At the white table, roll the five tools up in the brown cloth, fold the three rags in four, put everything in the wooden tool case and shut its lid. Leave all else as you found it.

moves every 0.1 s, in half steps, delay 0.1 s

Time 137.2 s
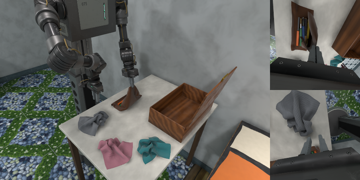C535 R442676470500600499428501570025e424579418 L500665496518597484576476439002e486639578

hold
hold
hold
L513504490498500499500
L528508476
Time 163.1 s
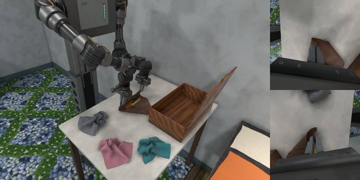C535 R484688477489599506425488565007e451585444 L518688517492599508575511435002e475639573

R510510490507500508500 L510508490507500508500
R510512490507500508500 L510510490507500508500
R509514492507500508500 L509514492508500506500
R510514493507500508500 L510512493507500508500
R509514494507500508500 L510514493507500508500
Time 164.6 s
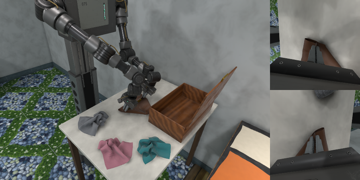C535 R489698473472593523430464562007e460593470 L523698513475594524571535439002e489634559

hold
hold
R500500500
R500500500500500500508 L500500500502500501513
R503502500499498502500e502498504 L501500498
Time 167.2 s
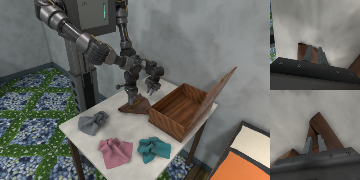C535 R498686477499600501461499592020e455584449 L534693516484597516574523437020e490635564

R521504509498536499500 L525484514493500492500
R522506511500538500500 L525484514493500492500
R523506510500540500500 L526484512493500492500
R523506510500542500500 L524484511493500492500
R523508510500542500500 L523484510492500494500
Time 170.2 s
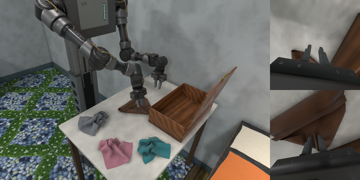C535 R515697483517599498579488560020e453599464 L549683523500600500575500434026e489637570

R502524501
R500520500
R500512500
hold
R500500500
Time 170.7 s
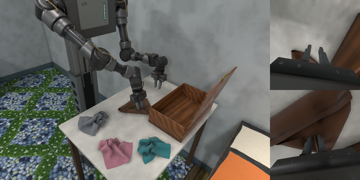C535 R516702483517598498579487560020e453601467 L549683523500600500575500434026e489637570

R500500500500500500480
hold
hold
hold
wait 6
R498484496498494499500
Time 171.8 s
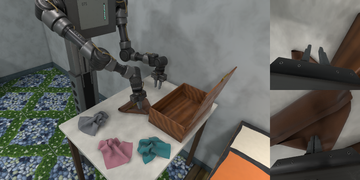C535 R516702483517598498579487560002e453601467 L549683523500600500575500434026e489637570

R494468491497486500500
R493458487497478500500
R491460486496476502500
R492468484496474502500
R492476484496472502500e505474474
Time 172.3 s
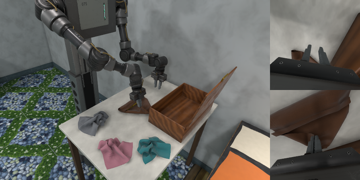C535 R514695481518598498571489569002e452598460 L549683523500600500575500434026e489637570

R493482482493470502500
R492484484493470502500
R493486482493468502500
R492488481495468504500
R493488480492466504500
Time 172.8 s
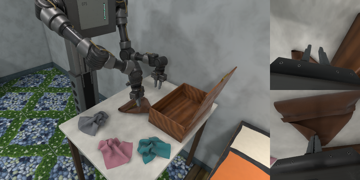C535 R513690477517599497552494585002e453593454 L549683523500600500575500434026e489637570

R493490480492466504500
R495492481492466504500
R495492481492466504500
R495494481492464504500
R495494481493466502500
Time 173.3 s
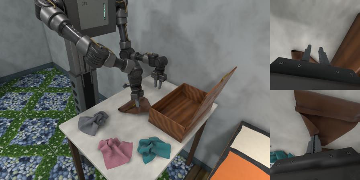C535 R511688472514599495523502597002e454588451 L549683523500600500575500434026e489637570

R495498481493466502500
R495500481492466504500e506482495
R496502479492464504500e510482497
R499504479492462504500
R499508479494460505500
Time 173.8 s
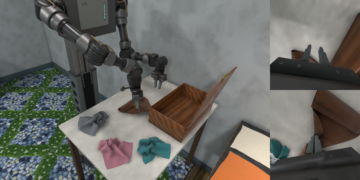C535 R510687467514599493496508600002e455585449 L549683523500600500575500434026e489637570

R499510479492460504500
R497512478492458504500
R497516478492458504500
R500516477492460504500
R499516479492462504500e500508507
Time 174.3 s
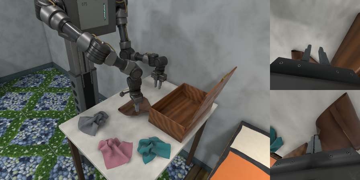C535 R509690462513599491461513591002e456583450 L549683523500600500575500434026e489637570

R500514480492462504500e496514505
R497516480492464504500e494518505
R499514482493468502500e499512504
R501512483493470502500e496510505
R500510487495474504500e495510504
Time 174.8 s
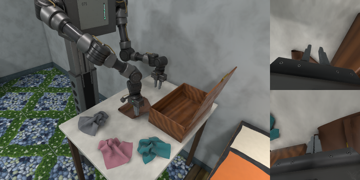C535 R509694457512599489435517574002e455586452 L549683523500600500575500434026e489637570

R500508490496480502500
R500506493497488500500
R500502497
hold
hold
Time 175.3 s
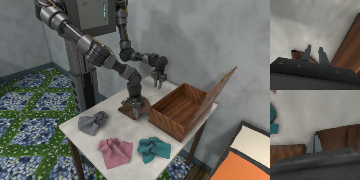C535 R509696454513598488425518563002e455587452 L549683523500600500575500434026e489637570

hold
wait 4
L496502492500492500500
L491506483500484500500
L486508472500478500500
L483508469500474500500
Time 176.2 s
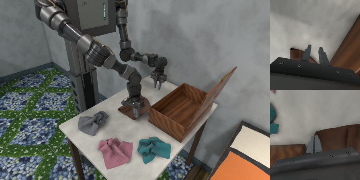C535 R509696454513598488425518563002e455587452 L548684521500600500580500439026e489637570

L483508467500472500500
L481510465500470500500
L481510463500470500500
L479512464500470500500
L481512465500470500500
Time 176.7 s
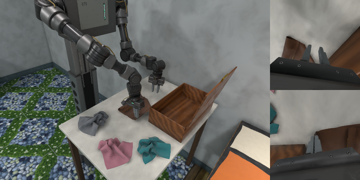C535 R509696454513598488425518563002e455587452 L543686512500600500592500461026e490636568

L481512465500470500500
L483512467500470500500
L481514468500468500500
L481516468500468500500
L479516469498468499500
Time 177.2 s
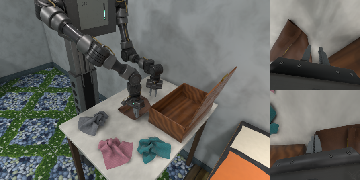C535 R509696454513598488425518563002e455587452 L539690504500600501599500486026e491635566

L480516470498468499500
L482516471500468500500
L483516472500470500500
L483516472500474500500
R501500498 L485514476500478500500
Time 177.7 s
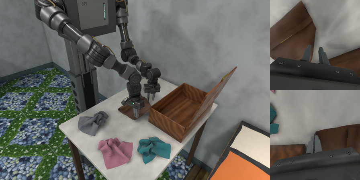C535 R509696454513598488425518563002e455587452 L534695496500600501599500515026e491634561

L489510482500482500500
L494506491500488500500
hold
hold
hold
L500506500
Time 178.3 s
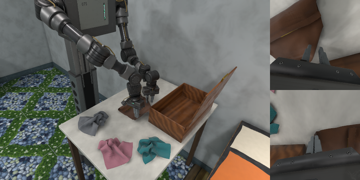C535 R509696454513598488425518563002e455587452 L533696494500600501597500524026e491633559

L498516499
L498522499497500500500
L497524500
L499522502
L500518500
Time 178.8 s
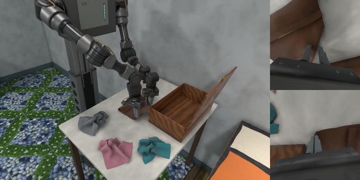C535 R509696454513598488425518563002e455587452 L532700494500600500597500524026e491633558

L500510500
L498504499500502500500
hold
hold
hold
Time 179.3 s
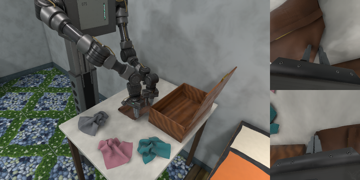C535 R509696454513598488425518563002e455587452 L532702494500600500597500523026e491633558

L500500500
L500502500
L500504500
L500506500
L500506500500500500496
L500506500
L500506500500500500492
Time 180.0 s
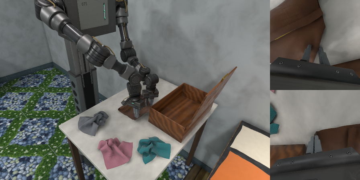C535 R509696454513598488425518563002e455587452 L532703493500600500597500523026e491633558

R500500500
L502506501500500500497
hold
L500504503500500500497
hold
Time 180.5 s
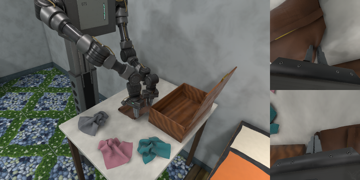C535 R509696454513598488425518563002e455587452 L532703493499600499597501523013e491633557

hold
L500506503
L500506503501498498493
L500506503501498498493
L502504501501500498495
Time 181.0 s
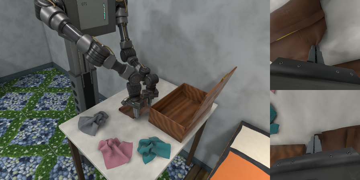C535 R509696454513598488425518563002e455587452 L532703493500600499597501524003e491633557

hold
L502506501
L500506503
hold
hold
L500504503
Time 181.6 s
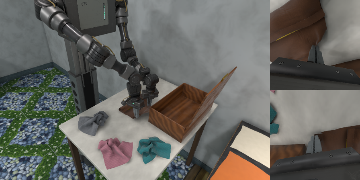C535 R509696454513598488425518563002e455587452 L532703493500600500597500523002e491633557

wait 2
R499490502 L499496504500504500500
R499478502 L497486508500506500500
R499468502 L497474508500510500500
R495466504502498501500 L496468509500512500500
R495464504 L494468508500514500500
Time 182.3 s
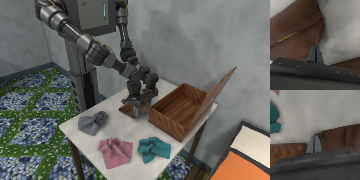C535 R509692455513598488425518563002e454585449 L532701494500600500598500519002e490633559

R494464505 L493470510500514500500
R491462508 L492470511500516500500
R487462513 L487470513500520500500
R481462518500500503500 L483472515500524500500
R476462522 L482474517500526500500
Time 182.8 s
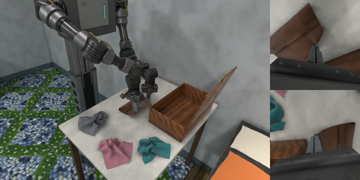C535 R507682457513598488424517563002e453577442 L529692497500600499600500504002e488635564

R469466527 L481476518500528500500
R468468529502500501500 L481478518501528498500
R465472529503500502500 L479484521503530500500
R463476532 L477486520502532501500
R461478535502500504500e497486490 L475490523500534500500
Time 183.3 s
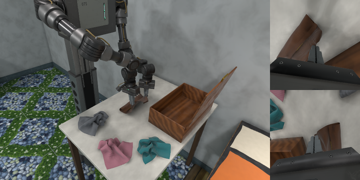C535 R500675463511599489424516563002e451574438 L525687501501600500598499482002e485637568

R456480537502500504500e499490494 L475490523500534500500
R458484538502500504500e499490494 L473494525500534500500
R457492540503500502500 L475494523500534500500
R458498538503500502500 L475500523500532500500
R456504537502500504500 L476502522500530500500
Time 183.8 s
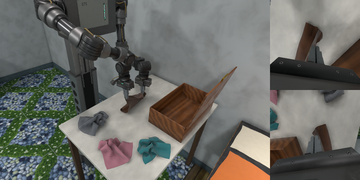C535 R489670473509599491424513564002e450573436 L518685507500600499588499452002e477639574

R458512536502500504500 L477506520500526500500
R459518537502498504500 L477508520500526500500
R461520535503498502500 L480510520500524500500
R463522535503500502500 L478512519502524501500
R465528529503500502500 L482514517500524500500
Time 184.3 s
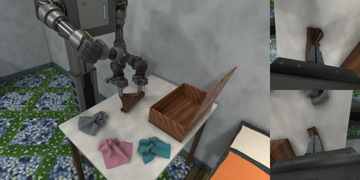C535 R480673481507600493423510563002e450577438 L513687512500600499576499436002e473640577

R467534527503500502500 L485518513500524500500
R471538525503500502500 L486520512500522500500
R472542524502500504500 L487522510500522500500
R477548520502500504500e493532515 L488522509500520500500
R482552514e492532514 L491520508500518500500
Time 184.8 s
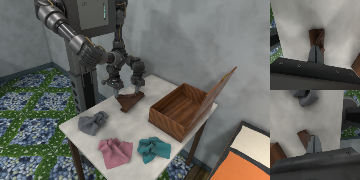C535 R472683488504600496423506564002e448587442 L509692515500600500561500421002e470640582

R487556510503500502500 L494516505500514500500
R492560507 L496514505500510500500
R494560505 L499512502500508500500
R496552505502500501500 L499510502500506500500
R498532503
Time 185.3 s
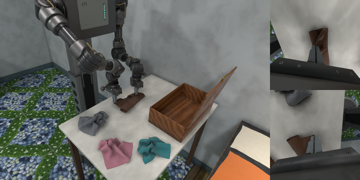C535 R469696490503600497423504564002e445594445 L508695517500600499553500415002e471641583

L500502500
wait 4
R500500500
hold
L500500500500500500514
hold
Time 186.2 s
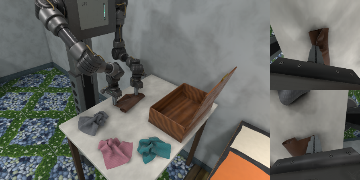C535 R469700490502600498423503564002e444597446 L508696517500600499552500415002e471641584

hold
hold
hold
L499498502
L498494503500500500504
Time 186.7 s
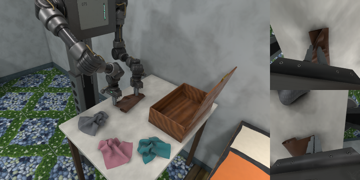C535 R469700490502600498423503564002e444597446 L508696516500600499552500415016e471641584

L499490502
L500486500500496500503
L500480497501492498500
L499476494501486498500
L499472492500482500500
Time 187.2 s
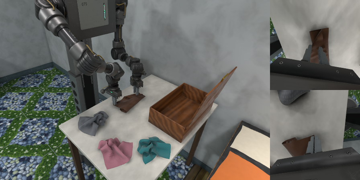C535 R469700490502600498423503564002e444597446 L508693517500600500554500416023e470641583

L499470492500480500505
L498470493500480500500
L499472494500482500500
L499476494502484501500
L501480496500486500500
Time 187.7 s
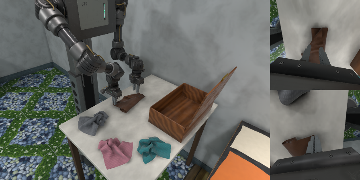C535 R469700490502600498423503564002e444597446 L507686515500600500567500426028e469640581

L500488497500490500500
L500496500500496500503
L500498500
hold
hold
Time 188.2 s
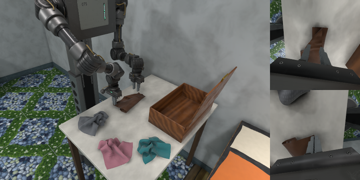C535 R469700490502600498423503564002e444597446 L508683514500600500572500430031e469640580

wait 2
L500502497500508500500
L499504494500516500500
L499504494500522500500
L499504494500526500500
L499504492500530500500
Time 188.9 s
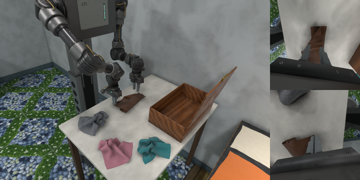C535 R469700490502600498423503564002e444597446 L508684513500600500564500423031e469640579

L499504492500532500500
L500504490500532500500
L499506492500534500500
L500506490500536500500
L499506492500536500500
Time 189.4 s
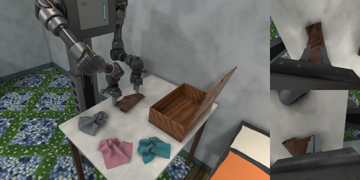C535 R469700490502600498423503564002e444597446 L507685511500600500537500407031e469640576

L499506492500538500500
L499508492500538500497
L500506490500538500500
L498506489500538500500
L498506489500536500500
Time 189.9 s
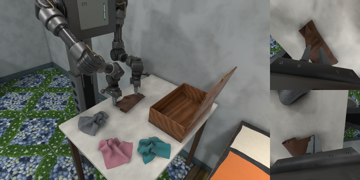C535 R469700490502600498423503564002e444597446 L507687509500600500508500400028e470639574

L499506492500536500500
L499504492500534500500
L499504492500534500500
L500504493500530500500
L500506493500528500500
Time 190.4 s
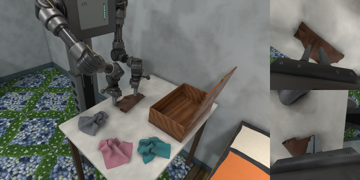C535 R469700490502600498423503564002e444597446 L507688507500600500479500402028e471639572

L499504494500526500500
L499504494500524500500
L499504494500520500500
L498504496500516500500
L500502497500510500500
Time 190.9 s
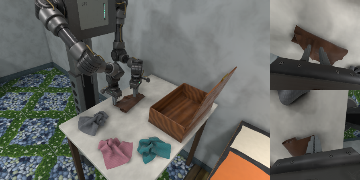C535 R469700490502600498423503564002e444597446 L507690505500600500458501409028e472638570

hold
L500498500
hold
hold
hold
hold
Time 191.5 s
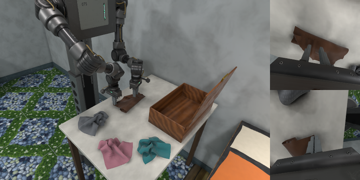C535 R469700490502600498423503564002e444597446 L507689505500600500457500410028e472638570

L503504502
L505506506500502500500
L507508508500502500497
L507508508499502502500
L507508508
L507508508500502500500
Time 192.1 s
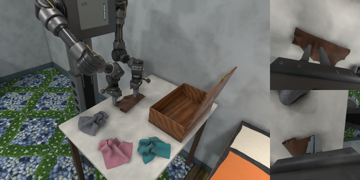C535 R469700490502600498423503564002e444597446 L508691506500600500456500410025e473639570

L505510506
L504510505500502500500
L503510502
L502510501
L500512500
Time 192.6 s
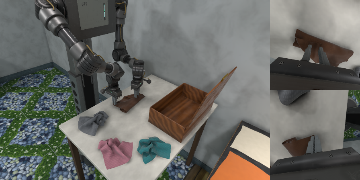C535 R469700490502600498423503564002e444597446 L509693508500600500455500411025e474639572

L500512500
L500512500
L500512500
L500510500
L500510500
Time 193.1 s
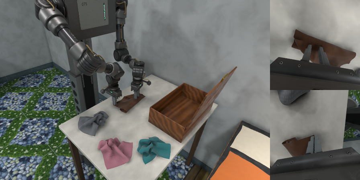C535 R469700490502600498423503564002e444597446 L509697508500600500455500411025e477639573

L500510500
L500510500
L500498500
hold
hold
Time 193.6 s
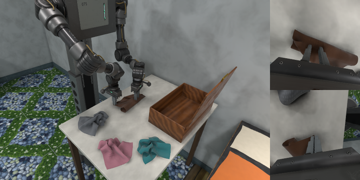C535 R469700490502600498423503564002e444597446 L509698508500600500455500411025e478639574

hold
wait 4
L500500500500500500496
L500502500
L500502500500500500496
hold
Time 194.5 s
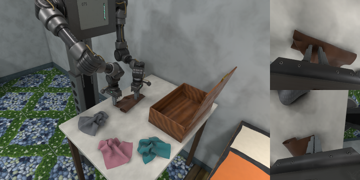C535 R469700490502600498423503564002e444597446 L509698508500600500455500411021e478639574

L500502500500500500496
hold
hold
L498502499
L498502499500500500495
